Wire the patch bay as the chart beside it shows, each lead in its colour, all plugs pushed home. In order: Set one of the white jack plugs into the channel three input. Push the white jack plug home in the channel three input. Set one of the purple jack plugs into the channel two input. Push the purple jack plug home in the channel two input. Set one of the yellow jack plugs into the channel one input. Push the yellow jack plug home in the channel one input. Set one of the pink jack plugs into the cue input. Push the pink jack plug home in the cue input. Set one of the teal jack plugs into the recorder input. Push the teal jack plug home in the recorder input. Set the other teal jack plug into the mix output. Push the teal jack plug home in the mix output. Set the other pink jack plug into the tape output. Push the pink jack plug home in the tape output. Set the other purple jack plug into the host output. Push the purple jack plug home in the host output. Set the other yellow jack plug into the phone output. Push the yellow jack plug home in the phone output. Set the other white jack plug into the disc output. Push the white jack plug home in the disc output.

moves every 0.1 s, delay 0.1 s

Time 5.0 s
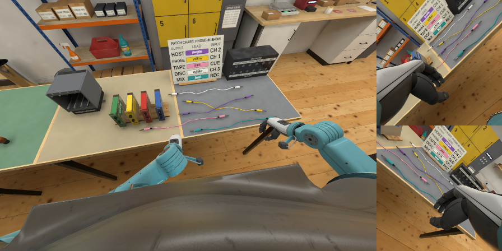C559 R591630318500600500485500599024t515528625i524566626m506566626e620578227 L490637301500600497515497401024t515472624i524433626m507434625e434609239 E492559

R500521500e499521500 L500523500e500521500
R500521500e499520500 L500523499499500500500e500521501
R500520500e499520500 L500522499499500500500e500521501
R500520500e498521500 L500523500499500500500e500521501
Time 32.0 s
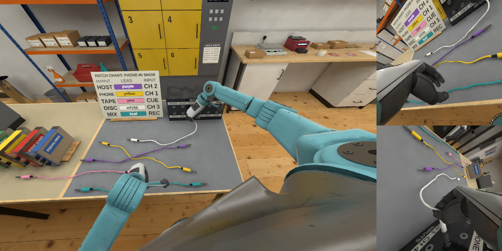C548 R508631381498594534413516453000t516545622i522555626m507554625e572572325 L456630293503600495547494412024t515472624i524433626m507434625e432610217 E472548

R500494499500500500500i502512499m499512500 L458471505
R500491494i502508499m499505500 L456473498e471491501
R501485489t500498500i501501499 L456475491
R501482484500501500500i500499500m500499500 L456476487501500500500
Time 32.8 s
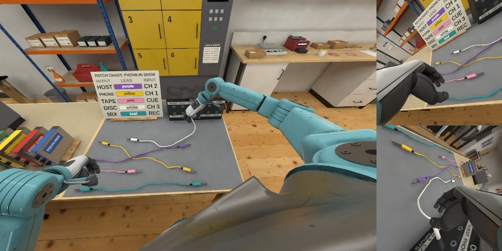C548 R508620370503595532407515466025t515527624i524567625m506566625e582569323 L419607287502600497547497412024t515472624i524433626m507434625e410602213 E472548

R492499483494528501500 L455478484e474483483
R492501484495528502500 L456477484501500501500e466473477
R491502485495528502500 L456477484e461465471
R491503486495529503500 L456477484e469467472
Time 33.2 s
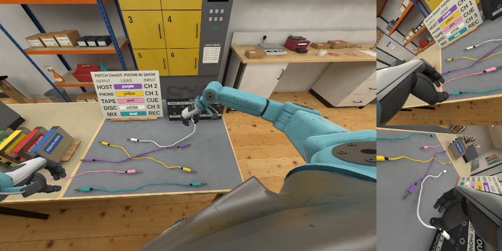C548 R505620363513597522401512505024t515527624i524566625m506566625e585570321 L400597280501600498547498412024t515472624i524433626m507434625e398594205 E472548

R491504487496529503500 L455477484
R492504487496529503500 L456478484501499501500
R491505488496529504500 L459479485
R491505488497528504500 L463481486
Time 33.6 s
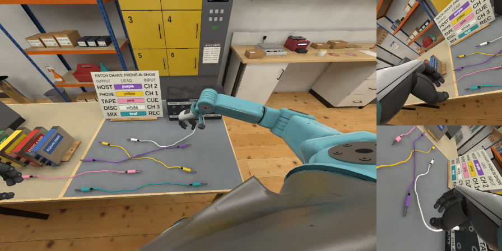C548 R502622357516598511409510540024t515527624i524566625m506566625e584575319 L383589274500600499547499412024t515472624i524433626m507434625e388583195 E472548

R491506488497528504500 L469484489500500500500
R492507488498529505500 L476488491
R492508487498529505500 L486493495
R492509486499528505500
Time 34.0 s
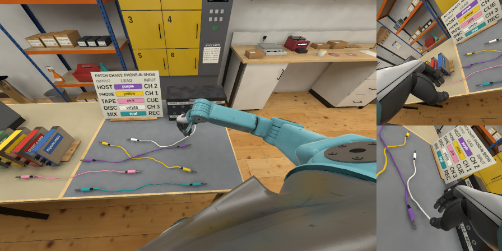C548 R497625351510599500437507578024t515527624i524566625m506566625e580582316 L369581269501600500547499412024t515472624i524433626m507434625e385577191 E472548

R491512486499528505500
R491514487500527504500e480519489 L500500500
R492516488500521503500e483516490
R493516489500513502500e488513491
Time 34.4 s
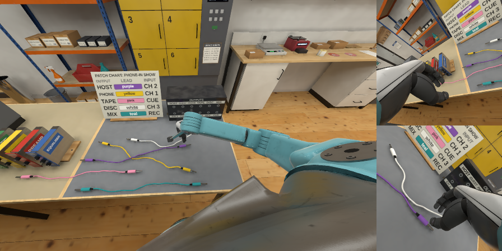C548 R493630345502600496472505596024t515527624i524566625m506566625e572591311 L368581269500600499547499412024t515472624i524433626m507434625e384577191 E472548

R496511493500506501500
R499504498
hold
hold
R499509499501499500500
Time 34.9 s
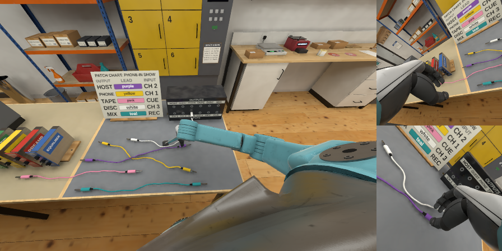C548 R492634343501600496480504598024t515527624i524566625m506566625e569594308 L368581269500600499547499412024t515472624i524433626m507434625e384576191 E472548

R499518498501498500500
R499520498
R500516499
R500511500
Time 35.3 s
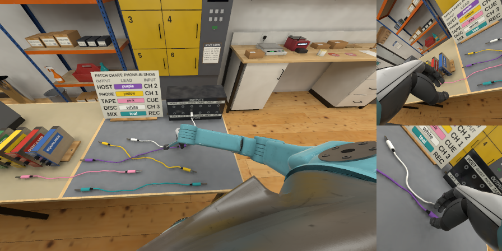C548 R492640342501600497479504598024t515527624i524566625m506566625e569595307 L368581269500600499547499412024t515472624i524433626m507434625e384576191 E472548

R500507500
hold
R500501500
Rt500502500i500498500m500497500
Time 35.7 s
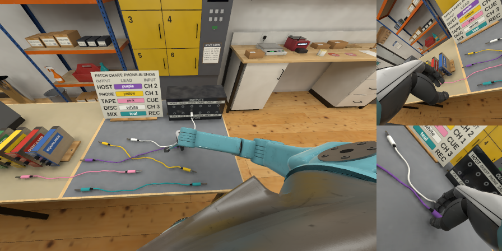C548 R492643342501600497479503598024t515527624i524566625m506566625e569596306 L368581269500600499547499412024t515472624i524433626m507434625e384576191 E472548

Rt500504500i500496500m500495500
Rt500504500
Rt500504500i500496500m500495500
Rt500504500i500496500m500495500
Rt500504500i500496500m500495500
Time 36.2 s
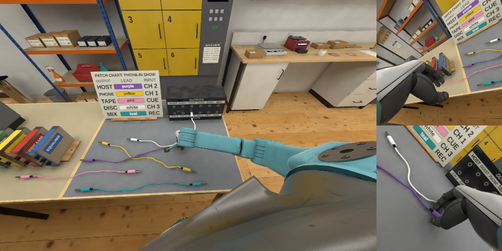C548 R492643342501600497479503598016t515531624i524562625m506561625e569596306 L368581269500600499547499412024t515472624i524433626m507434625e384576191 E472548

Rt500504500i500495500m500495500
Rt500499500i500495500m500500499
Rt500501500i499500500m500499500
Rt501511496i498496498m500495497
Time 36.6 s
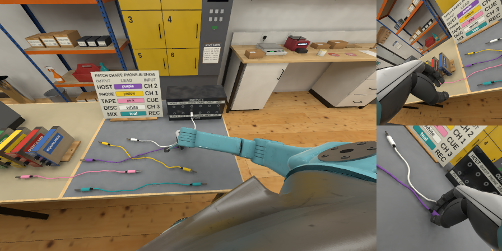C548 R492643342501600497479503598011t515533625i524559626m506558626e569596306 L368581269500600499547499412024t515472624i524433626m507434625e384576191 E472548

Rt502521493i498492497m499490496
Rt503527489i498488495m499487493
R500500500t503525490m499487494
R500493500
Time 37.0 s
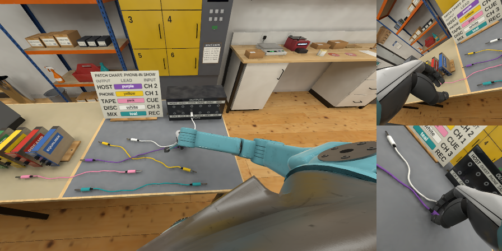C548 R492643342501600497479503598008t515534624i524558625m506557625e569596306 L368581269500600499547499412024t515472624i524433626m507434625e384576191 E472548

R500484500500499500500t502524490
R500476500500494500500
R500474500500488499500
R500475502500484499500
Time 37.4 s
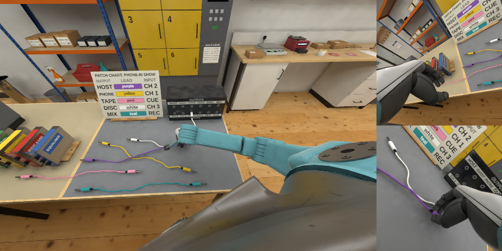C548 R492639342501600497477503597008t515535624i524557625m507557625e570595307 L368581269500600499547499412024t515472624i524433626m507434625e384576191 E472548

R500477504501482500500e513482514
R500479506501481500500
R501481508500481500500
R501485511500482500500
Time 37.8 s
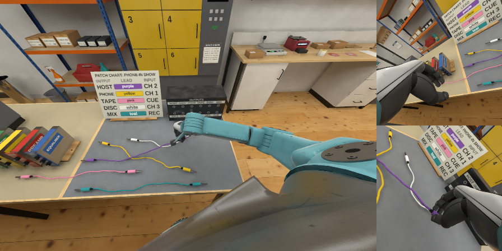C548 R492627343502600499451502587008t515535624i524557625m507557625e575588313 L368581269500600499547499412024t515472624i524433626m507434625e384576190 E472548

R502488513500482500500
R502491515500481500500
R502494517501481500500
R502497518501482500500
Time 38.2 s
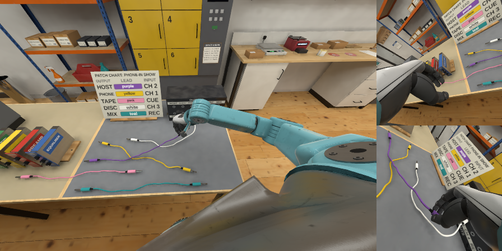C548 R492622349503600500429503570008t515535624i524557625m507557625e579581317 L368581269500600499547499412024t515472624i524433626m507434625e384576191 E472548

R502499518501482500500
R502500518501482500500
R502501518500481500500
R502502518500481500500
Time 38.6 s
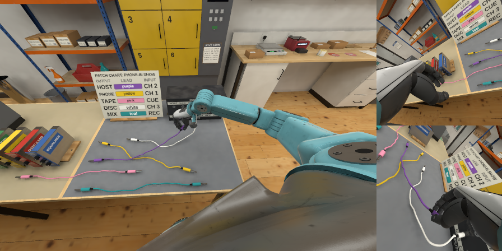C548 R493621357503600502413502548008t515535624i524557625m507557625e581576319 L368581269500600499547499412024t515472624i524433626m507434625e384576190 E472548

R502503519501482501500
R502505519501482501500
R501507519501481501500
R500509520501481500500
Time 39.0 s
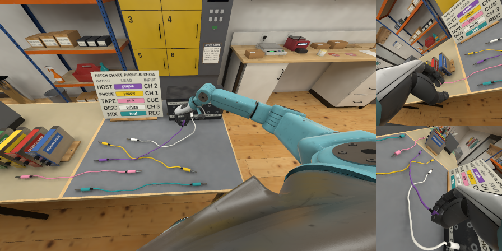C548 R494622365502600503403501523008t515535624i524557625m507557625e578574322 L368581269500600499547499412024t515472624i524433626m507434625e384576191 E472548

R500511521501482500500
R500511519501487500500
R500511516501492500500
R500507509
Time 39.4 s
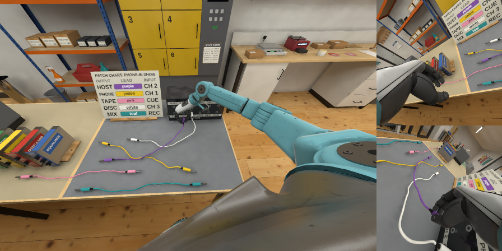C548 R494627373500600504400500498008t515535624i524557625m507557625e568574325 L368581269500600499547499412024t515472624i524433626m507434625e384576190 E472548

hold
hold
hold
R500501501
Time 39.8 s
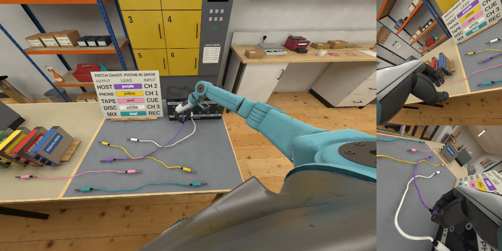C548 R494628376500600505400500495008t515535624i524557625m507557625e565574326 L368581269500600499547499412024t515472624i524433626m507434625e384576191 E472548

R500502502500498500500
R499501503500497500500
R499501504
R499500505
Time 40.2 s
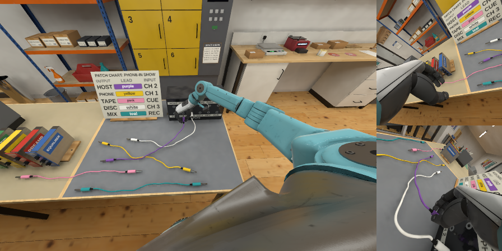C548 R494629376500600505400500493008t515535624i524557625m507557625e564573326 L368581269500600499547499412024t515472624i524433626m507434625e384576190 E472548

R500500506
R500500506i498490496m498487493
R499499506
R499498505
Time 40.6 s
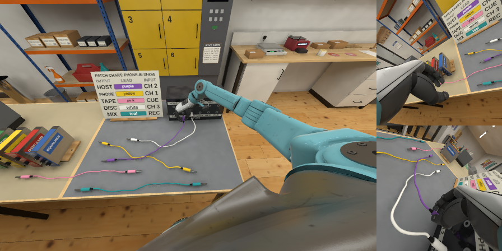C548 R494629379500600505400500493008t515535624i524557625m507557625e561573327 L368581269500600499547499412024t515472624i524433626m507434625e384576191 E472548

R500499503
hold
hold
R501499502
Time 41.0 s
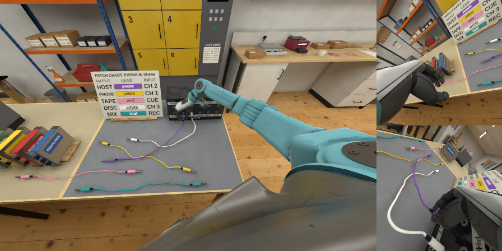C548 R493629380500600504400500493008t515535624i524558625m505557625e560572327 L368581269500600499547499412024t515472624i524433626m507434625e384576190 E472548

R501498503
R500498505
R500499507
R500500509
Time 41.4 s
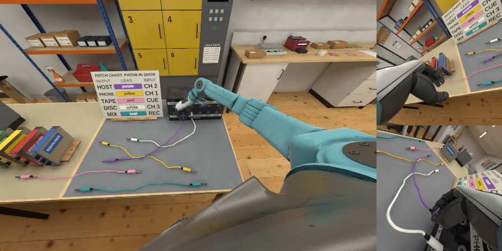C548 R493628381500600504400500493008t515535624i524558625m505557625e559572327 L368581269500600499547499412024t515472624i524433626m507434625e384576191 E472548

R500500509t501523491
R500499506
hold
hold
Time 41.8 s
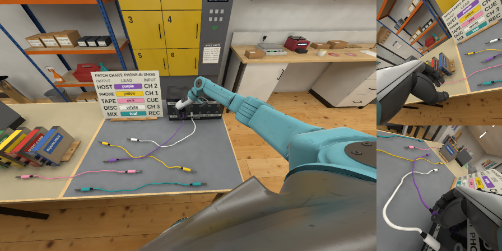C548 R493628383500600504400500492008t516535624i524558625m505557625e556571328 L368581269500600500547499412024t515472624i524433626m507434625e384576191 E472548

hold
R501500501t500512496i499494498m500493497
R501500499t499500500i500499500m500499500
Rt500499500i500501500m500501500
Rt500499500i500502500m500502500
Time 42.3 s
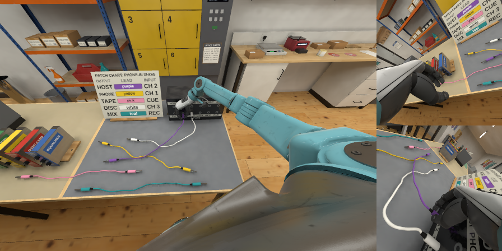C548 R493628383500600504400500493008t515534624i524558625m505557625e557571328 L368581269500600500547499412024t515472624i524433626m507434625e384576191 E472548

Rt500499500i500503500m500502500
Rt500498500i500503500m500503500
Rt500497500i500504500m500503500
Ri500502500m500504500
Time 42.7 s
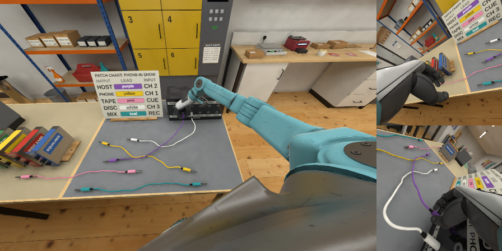C548 R493628383500600505400500493014t515532624i524561625m505560626e557571328 L368581269500600499547499412024t515472624i524433626m507434625e384576191 E472548

Ri500502500
Rm501502500
hold
R500500499500499500500
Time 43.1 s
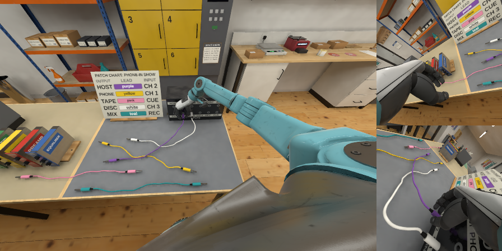C548 R493628383500600505400500493020t515530624i524564625m506564626e557571328 L368581269500600499547499412024t515472624i524433626m507434625e384576191 E472548

R501501496504493499500
R502502493508488498500
R502503491510486498500
R502503490510485498500
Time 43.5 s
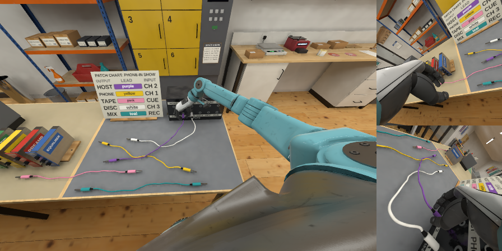C548 R494629381501599513402503481020t515530624i524564625m506564626e559572327 L368581269500600499547499412024t515472624i524433626m507434625e384576190 E472548

R502503490510485498500
R502503490510485498500t500503500i499498500m500497499e512499499
R503503491510486497500t500504499i499499500e512499499
R502502491509487497500t501512497i499495499m500494498
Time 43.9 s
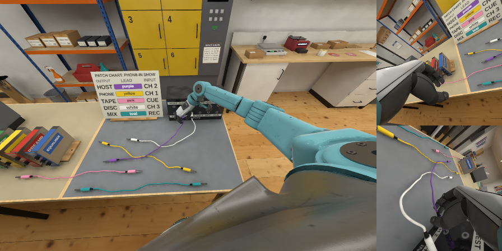C548 R495630378500596528409511461018t515531624i524563625m506563625e564573326 L368581269500600499547499412024t515472624i524433626m507434625e384576190 E472548

R501502494505491499500t500502500i500499500m500499500
Rt501507498i500496499m500497499
R501500500500500500500t499495502i501501501m500502501
Rt500498502i500499501m500499501
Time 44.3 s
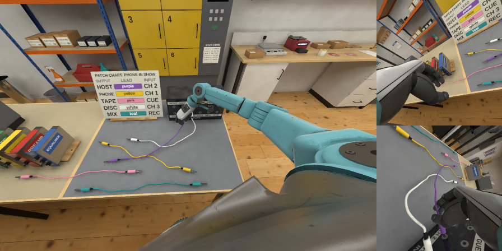C548 R495630376498594534413515453007t516538623i523560625m506560624e567573326 L368581269500600499547499412024t515472624i524433626m507434625e384576190 E472548

Rt499499502i500497501m500497501
Rt500504500i500494500
Rt500506500i500493500m500495500
R500500500t500506500i500492499m500495500
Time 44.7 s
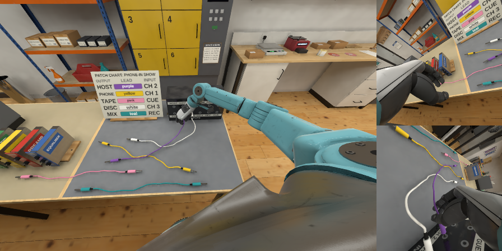C548 R495630376498594534413515453006t515537625i524558626m506557625e567573326 L368581269500600499547499412024t515472624i524433626m507434625e384576191 E472548

Rt500505500i500492499m500495500
Rt500506499i499491498m500500499
R501500504t500507499i499497499m500500499
R501501507t501508498i498494498m500495498
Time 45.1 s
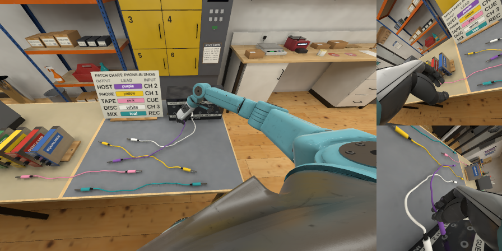C548 R495630376498594534413515453000t515540625i525554627m506556626e567573326 L368581269500600499547499412024t515472624i524433626m507434625e384576191 E472548

R500500508t502517493i496489496m499489496
R500500509t503526487i495483493m498483492
R499500511t503527486i495483493m498483491
R499499512
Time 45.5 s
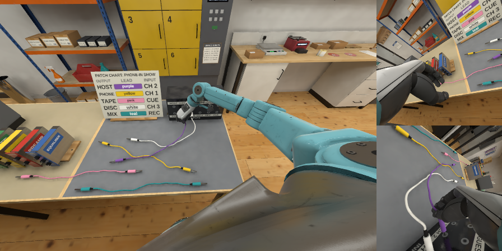C548 R495631378498594533413515452000t517547623i524552626m503555626e565573326 L368581269500600500547500412024t515472624i524433626m507434625e384576191 E472548

R500498514t502523488
R500498515i496484493
R499498513
R499498511
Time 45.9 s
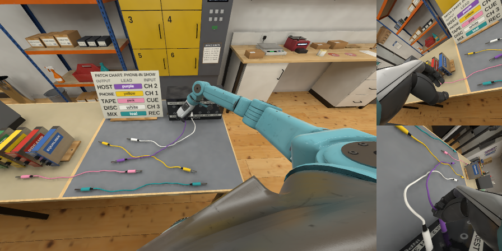C548 R495631380498594533414515452000t517547623i524553626m504554626e562572327 L368581269500600500547500412024t515472624i524433626m507434625e384576191 E472548

R500497512
R500497513
hold
hold
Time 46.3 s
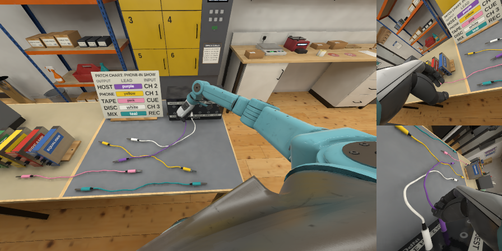C548 R495631381498595532414515451000t517548623i525553626m504555626e560572328 L368581269500600500547500412024t515472624i524433626m507434625e384576191 E472548

hold
hold
hold
hold
